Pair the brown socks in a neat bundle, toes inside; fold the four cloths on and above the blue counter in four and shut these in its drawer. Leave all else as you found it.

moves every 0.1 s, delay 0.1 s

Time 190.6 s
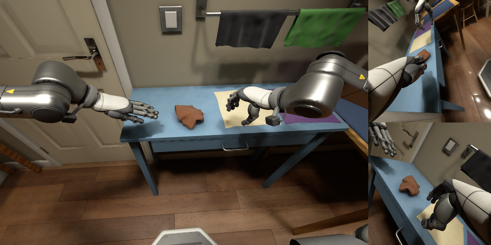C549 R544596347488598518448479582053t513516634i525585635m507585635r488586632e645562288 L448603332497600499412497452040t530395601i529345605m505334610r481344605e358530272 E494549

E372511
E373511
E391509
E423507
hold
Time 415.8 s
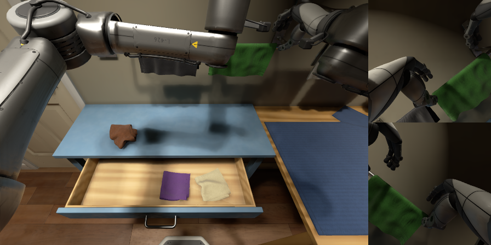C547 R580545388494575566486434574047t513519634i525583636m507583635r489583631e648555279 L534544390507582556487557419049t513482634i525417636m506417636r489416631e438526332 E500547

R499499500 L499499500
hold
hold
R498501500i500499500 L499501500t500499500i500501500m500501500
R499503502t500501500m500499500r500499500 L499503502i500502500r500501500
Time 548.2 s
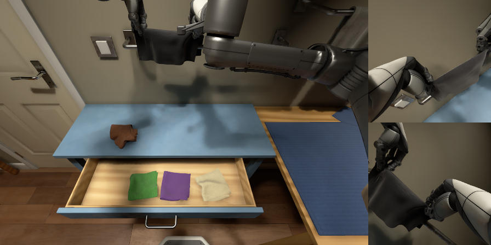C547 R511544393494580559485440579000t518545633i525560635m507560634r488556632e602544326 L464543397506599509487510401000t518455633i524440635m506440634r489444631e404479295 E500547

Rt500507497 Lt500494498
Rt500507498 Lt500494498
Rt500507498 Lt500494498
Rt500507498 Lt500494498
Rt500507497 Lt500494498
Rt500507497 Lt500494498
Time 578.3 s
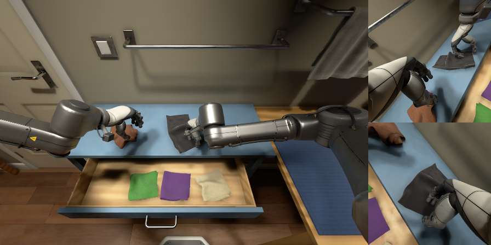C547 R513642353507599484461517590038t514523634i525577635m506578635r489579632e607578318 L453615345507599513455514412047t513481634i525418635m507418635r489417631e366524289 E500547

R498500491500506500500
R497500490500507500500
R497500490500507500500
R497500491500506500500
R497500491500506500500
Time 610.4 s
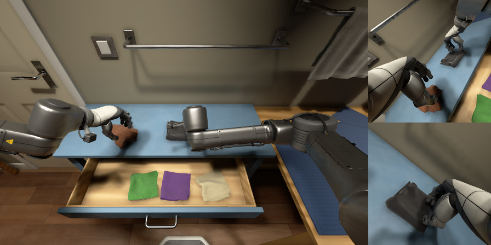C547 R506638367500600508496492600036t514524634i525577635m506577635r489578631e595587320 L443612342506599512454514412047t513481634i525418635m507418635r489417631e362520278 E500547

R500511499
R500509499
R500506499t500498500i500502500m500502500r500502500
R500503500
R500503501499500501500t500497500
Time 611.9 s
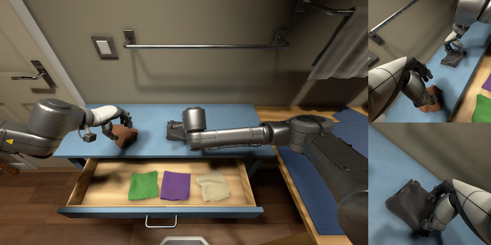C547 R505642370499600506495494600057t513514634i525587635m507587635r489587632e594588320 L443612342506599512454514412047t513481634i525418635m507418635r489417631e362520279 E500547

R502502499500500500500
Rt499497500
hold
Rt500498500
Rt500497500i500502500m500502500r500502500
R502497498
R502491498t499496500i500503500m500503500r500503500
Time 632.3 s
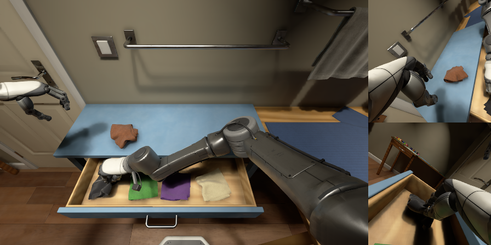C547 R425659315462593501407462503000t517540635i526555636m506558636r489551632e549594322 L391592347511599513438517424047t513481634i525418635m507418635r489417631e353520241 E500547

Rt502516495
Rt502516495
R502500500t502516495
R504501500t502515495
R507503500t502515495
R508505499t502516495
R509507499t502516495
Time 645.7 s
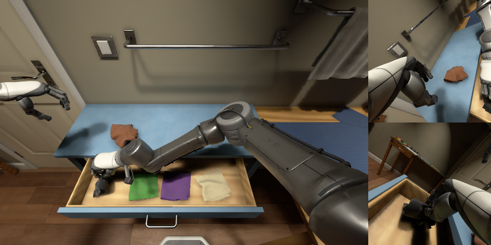C547 R419651317465594500406465502001t517544633i525561635m507561635r489557631e543584326 L391592347511599513438517424047t513481634i525418635m507418635r489417631e353520241 E500547

R490487503500501499500t500506498
R491488503t500506498
R492489503t500506498
R493489505t500506498
R494488506501500499500t500506498
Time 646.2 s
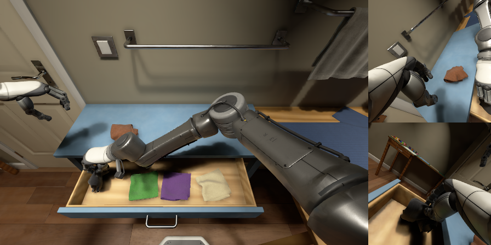C547 R414645319466594500406466503001t517544633i525561635m507561635r489557631e537577327 L391592347511599513438517424047t513481634i525418635m507418635r489417631e353520241 E500547

R494489506t500506498
R494490506500500498500t500506498
R496491507t500506498
R497492506500500499500t500506498
R498494504t500506498
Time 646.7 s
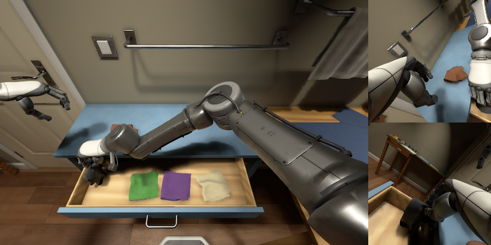C547 R411641323468595501405468503001t517544633i525561635m507561635r489557631e532569328 L391592347511599513438517424047t513481634i525418635m507418635r489417631e353519241 E500547

R500496502t500506498
Rt500506498
Rt500506498
Rt500506498
Rt500506498
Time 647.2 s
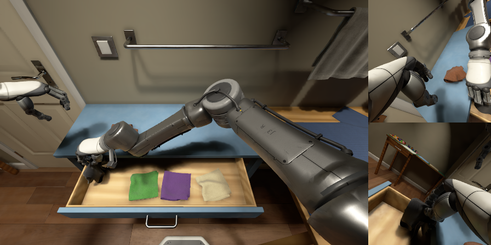C547 R410640324468595501405468503001t517544633i525561635m507561635r489557631e531567328 L391592347511599513438517424047t513481634i525418635m507418635r489417631e353520241 E500547

Rt500506498
Rt500506498
Rt500506498
Rt500506498
Rt500506498
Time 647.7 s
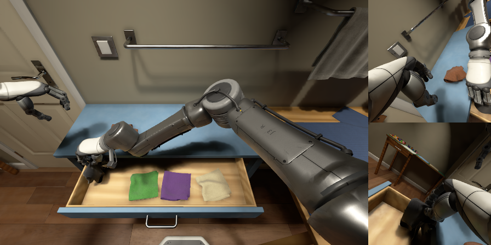C547 R410640324468595501405468503001t517544633i525561635m507561635r489557631e531567328 L391592347511599513438517424047t513481634i525418635m507418635r489417631e353520241 E500547

Rt500506498
Rt500506498
Rt500506498
Rt500506498
Rt500506498
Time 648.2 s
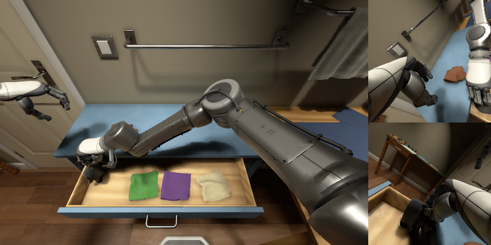C547 R410640324468595501405468503001t517544633i525561635m507561635r489557631e531567328 L391592347511599513438517424047t513481634i525418635m507418635r489417631e353520241 E500547

Rt500506498
Rt500506498
Rt500506498
Rt500506498
Rt500506498
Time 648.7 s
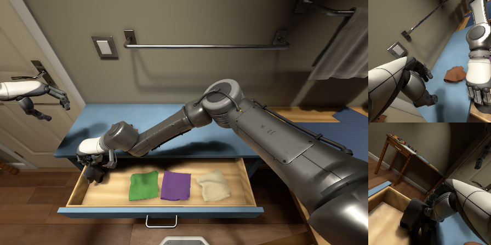C547 R410640324468595501405468503001t517544633i525561635m507561635r489557631e531567328 L391592347511599513438517424047t513481634i525418635m507418635r489417631e353520241 E500547

Rt500506498
Rt500506498
R500499499500498499500t500506498
R500499499500495498500t500506498
R501498498501491498500t500506498
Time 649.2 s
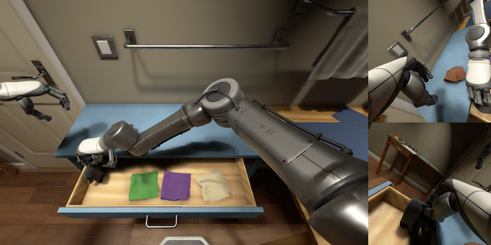C547 R410640324469595500405469501001t517544633i525561635m507561635r489557631e530566328 L391592347511599513438517424047t513481634i525418635m507418635r489417631e353520241 E500547

R501498498501489498500t500506498
R501499498500487498500t500506498
R501499498500486497500t500506498
R501499498501486497500t500506498
R500499498501487497500t500506498
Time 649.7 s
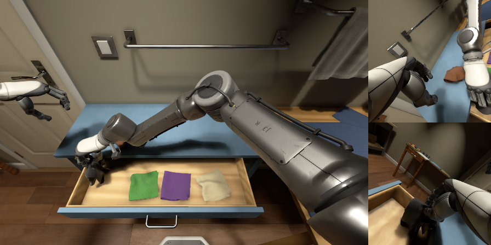C547 R410640323474596495406474479001t517544633i525561635m507561635r489557631e525560327 L391592347511599513438517424047t513481634i525418635m507418635r489417631e353520240 E500547

R500499498500488498500t500506498
R500499497500490498500t500506498
R501500498500492498500t500506498e488506494
R501502497501494498500t500506498
R502504497501496499500t500506498
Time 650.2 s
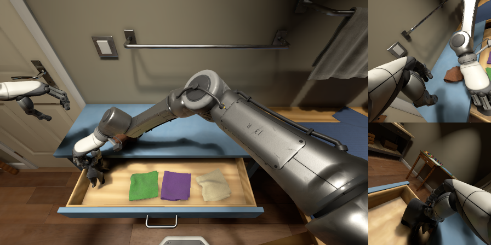C547 R410640323479597491410477462001t517544633i525561635m507561635r489557631e518558324 L391592347511599513438517424047t513481634i525418635m507418635r489417631e353519241 E500547

R502505497500497499500t500506498e494512496
R502506497500497499500t500506498
R502506498t500506498
R502503498500499500500t500506498
Rt500506498
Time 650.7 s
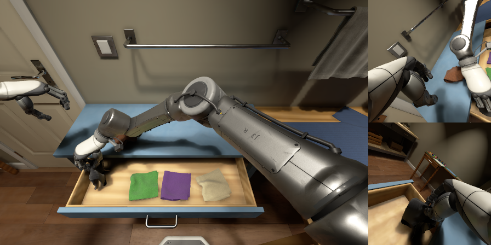C547 R411643322481598490412479457001t517544633i525561635m506561635r489557631e517562323 L391592347511599513438517424047t513481634i525418635m507418635r489417631e353520240 E500547

R501499499t500506498
Rt500506498
Rt500506498
Rt500506498
Rt500506498
Rt500506498e500508498
Rt500506498e502513498
Rt500506498e501515498
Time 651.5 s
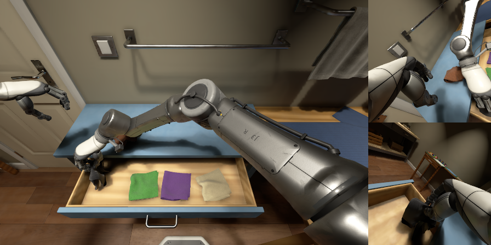C547 R410644322481598490412479457001t517544633i525561635m507561635r489557631e517563323 L391592347511599513438517424047t513481634i525418635m507418635r489417631e354520240 E500547

Rt500506498e502516497
R500497499t500506498
R498494500t500506498
R496491500t500506498
R495491501500501500500t500506498
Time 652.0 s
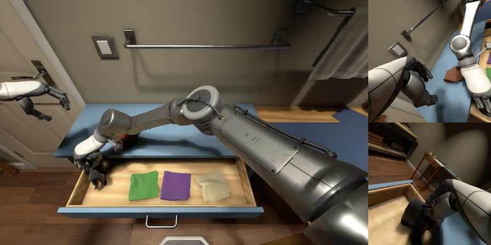C547 R410642322481598490412479457001t517544633i525561635m507561635r489557631e518568322 L391592347511599513438517424047t513481634i525418635m507418635r489417631e353520240 E500547

R494493501t500506498
R494496501501501500500t500506498
R494498500501501501500t500506498
R495499500500501501500t500506498
R496499500500501500500t500506498
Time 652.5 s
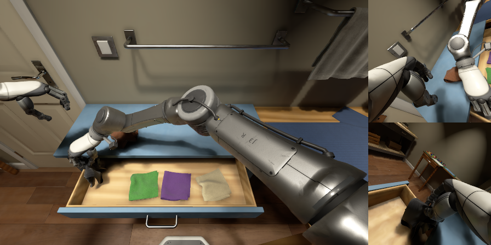C547 R406641323481598491412479458001t517544633i525561635m507561635r489557631e515567321 L391592347511599513438517424047t513481634i525418635m507418635r489417631e354520241 E500547

R497500500500501500500t500506498
R498501499500501500500t500506498
R500502499t500506498
R501503498501501500500t500506498
R502505498t500506498
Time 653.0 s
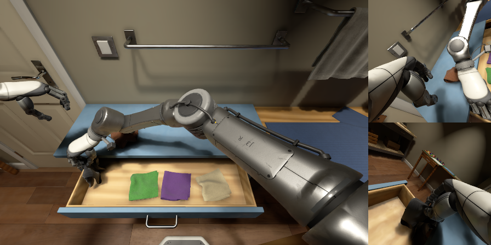C547 R404642323481598491411479460001t517544633i525561635m507561635r489557631e513568319 L391592347511599513438517424047t513481634i525418635m507418635r489417631e354520241 E500547

R502507497500501500500t500506498
R502507497t500506498
R503507497500501501500t500506498
R504506497500502501500t500506498
R505505495500503501500t500506498
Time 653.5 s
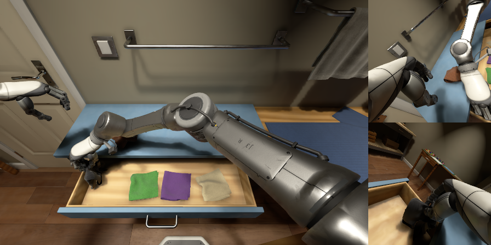C547 R405646323480598491410479461001t517544633i525561635m507561635r489557631e514571319 L391592347511599513438517424047t513481634i525418635m507418635r489417631e354520241 E500547

R506504494500504501500t500506498
R507504493499504502500t500506498
R508505492499505502500t500506498
R508505492499505502500t500506498
R509504492500506502500t500506498
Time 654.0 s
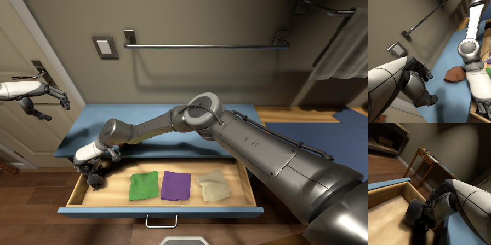C547 R408649319477597492408476469001t517544633i525561635m506561635r489557631e519573321 L391592347511599513438517424047t513481634i525418635m507418635r489417631e353520241 E500547

R509504492500506502500t500506498
R509505492499505502500t500506498
R509505493499505502500t500506498
R509505493499505502500t500506498
R510505493500505502500t500506498
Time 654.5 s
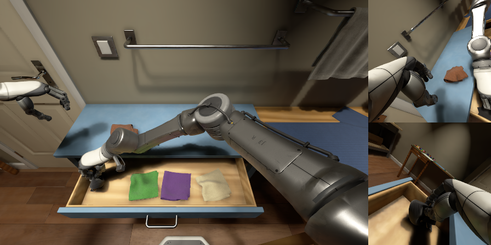C547 R412652316473596493406472479001t517544633i525561635m507561635r489557631e527575324 L391592347511599513438517424047t513481634i525418635m507418635r489417631e353520241 E500547

R510505493500505502500t500506498
R511506494500505502500t500506498
R512506493500506502500t500506498
R512506494500506502500t500506498
R512506494500505502500t500506498
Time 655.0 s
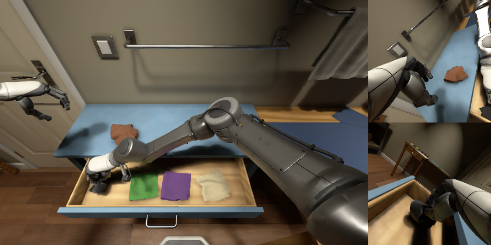C547 R417655313469595496406469488001t517544633i525561635m507561635r489557631e534579325 L391592347511599513438517424047t513481634i525418635m507418635r489417631e353520241 E500547

R511505494500505502500t500506498
R510504495500504501500t500506498
R508503495500503501500t500506498
R507503496500503501500t500506498
R505502498500503501500t500506498
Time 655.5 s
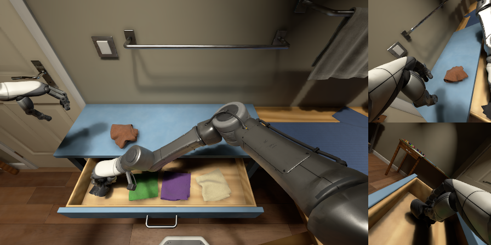C547 R421658311466594499406466496001t517544633i525561635m507561635r489557631e540584326 L391592347511599513438517424047t513481634i525418635m507418635r489417631e353519241 E500547

R503500498t500506498
Rt500506498
R501499499t500506498
Rt500506498
Rt500506498
R502499499t500506498
R504500500500499500500t500506498
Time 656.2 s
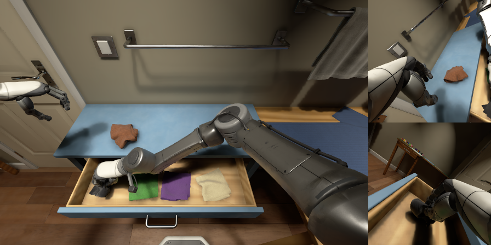C547 R422659311466594499406466498001t517544633i525561635m507561635r489557631e542585325 L391592347511599513438517424047t513481634i525418635m507418635r489417631e353520241 E500547

R506501500t500506498
R508501500500498500500t500506498
R510501500500498500500t500506498
R511501501500498500500t500506498
R511502500500498500500t500506498
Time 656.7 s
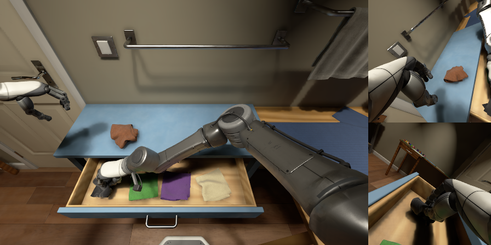C547 R426659312466594498406466495001t517544633i525561635m507561635r489557631e545586326 L391592347511599513438517424047t513481634i525418635m507418635r489417631e353520241 E500547

R511502500500498500500t500506498
R511502500500498500500t500506498
R511502500500498500500t500506498
R511503499t500506498
R512503499500499500500t500506498
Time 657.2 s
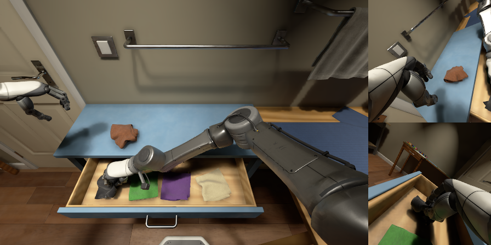C547 R431661312466594497406466492001t517544633i525561635m507561635r489557631e550588326 L391592347511599513438517424047t513481634i525418635m507418635r489417631e353520241 E500547

R511503499500498500500t500506498
R510503499t500506498
R509503500500499500500t500506498
R508502500t500506498
R506500499t500506498
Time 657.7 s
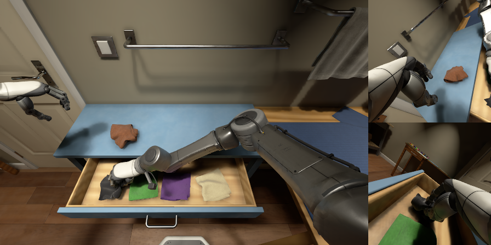C547 R436663312466594496407466490001t517544633i525561635m507561635r489557631e555590325 L391592347511599513438517424047t513481634i525418635m507418635r489417631e353520241 E500547

Rt500506498
Rt500506498
Rt500506498
Rt500506498
R500498500t500506498
R497496501500501500500t500506498
R495493503500503499500t500506498
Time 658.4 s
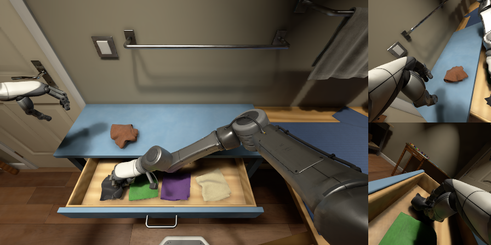C547 R437663312466594496407466490001t517544633i525561635m507561635r489557631e556590325 L391592347511599513438517424047t513481634i525418635m507418635r489417631e353520241 E500547

R493491504500505498500t500506498
R492491505500505498500t500506498
R493493506500506499500t500506498
R495495507501506499500t500506498e487487504
R496498506501505498500t500506498e487487503
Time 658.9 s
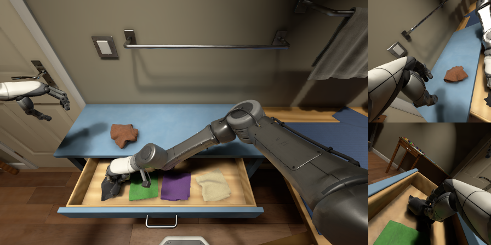C547 R433660315468595499405468499001t517544633i525561635m507561635r489557631e551583328 L391592347511599513438517424047t513481634i525418635m507418635r489417631e353519241 E500547

R497499507500505498500t500506498e488490502
R498500508500505498500t500506498
R498500508500504498500t500506498
R498500505500503499500t500506498
R500502503t500506498
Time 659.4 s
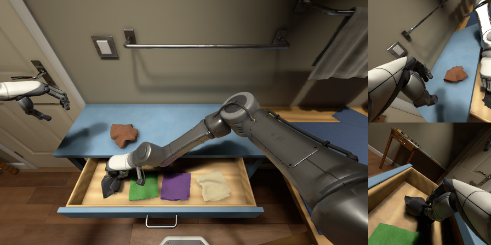C547 R431660320472596501404472506001t517544633i525561635m507561635r489557631e546577329 L391592347511599513438517424047t513481634i525418635m507418635r489417631e353520240 E500547

R501504501501501500500t500506498
R502504500t500506498
R503505499t500506498
R503507500t500506498
R503508500t500506498
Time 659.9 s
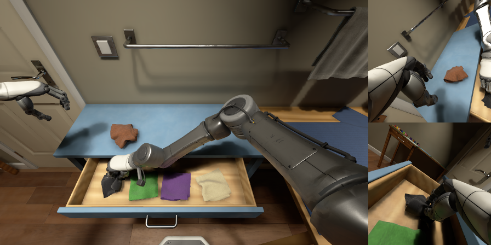C547 R432662321472596502404472507001t517544633i525561635m507561635r489557631e545579328 L391592347511599513438517424047t513481634i525418635m507418635r489417631e353520241 E500547

R503507499t500506498
R504505499t500506498
R504504499t500506498
R504502498t500506498
R504501496500499500500t500506498
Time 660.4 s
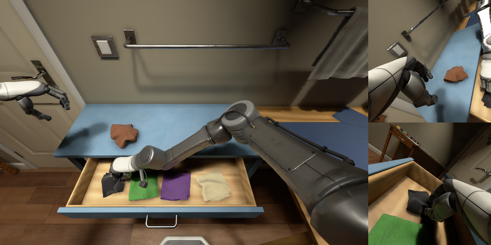C547 R433666321472596502404472507001t517544633i525561635m507561635r489557631e547583327 L391592347511599513438517424047t513481634i525418635m507418635r489417631e353520241 E500547

R504501493500498501500t500506498
R504501492500498501500t500506498
R505501491500498501500t500506498
R505501491500497501500t500506498
R504500490500497502500t500506498
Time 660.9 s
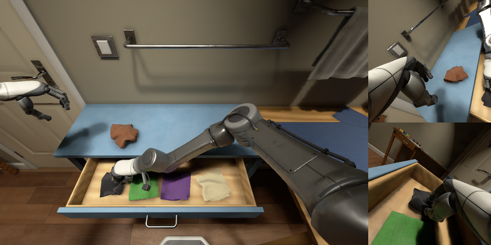C547 R435667317471596501404471504001t517544633i525561635m507561635r489557631e550586327 L391592347511599513438517424047t513481634i525418635m507418635r489417631e353520241 E500547

R504500491t500506498
R504500492500498501500t500506498
R502500495t500506498
R501499497t500506498
Rt500506498
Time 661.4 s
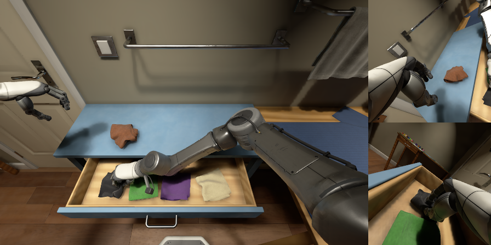C547 R436667314469595500405469501001t517544633i525561635m507561635r489557631e552589326 L391592347511599513438517424047t513481634i525418635m507418635r489417631e353520241 E500547

Rt500506498
Rt500506498
R501499498500499500500t500506498
R502500496500498501500t500506498
R503500494500497501500t500506498
R504500493500496501500t500506498
R504500492500495501500t500506498
